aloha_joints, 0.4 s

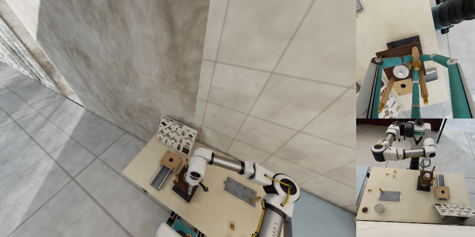R joints 101 14 -87 115 -78 90 150, 292 80 300, -2 2 -100, -66 75 3, 17, tips 0 -14 199, 13 8 199, -13 8 199. Torso joints 403. Base. Camera 59 36 1149, 61 35 -71, 50 -87 0
[1.761, 0.247, -1.516, 2.010, -1.359, 1.565, 2.613, 0.10, 0.000, -0.014, 0.199, 0.013, 0.008, 0.199, -0.013, 0.008, 0.199, 0.403, 0.000, 0.000, 0.000]

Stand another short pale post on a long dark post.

[1.759, 0.246, -1.517, 2.008, -1.361, 1.564, 2.611, 0.01, 0.000, -0.004, 0.196, -0.002, 0.000, 0.194, 0.003, 0.000, 0.193, 0.403, 0.000, 0.000, 0.000]
